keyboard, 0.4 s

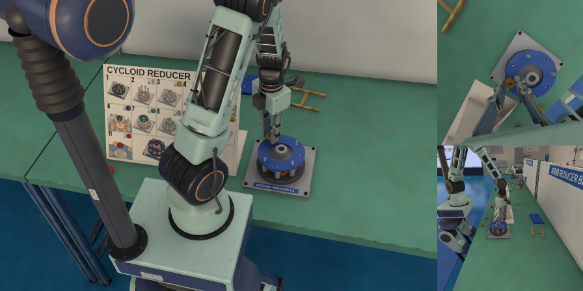R 77 919 880, 0 100 0, 55 0 -83, 24. Base. Camera 1024, -6 74 67, 100 8 0

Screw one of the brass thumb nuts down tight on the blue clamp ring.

> e36 z12
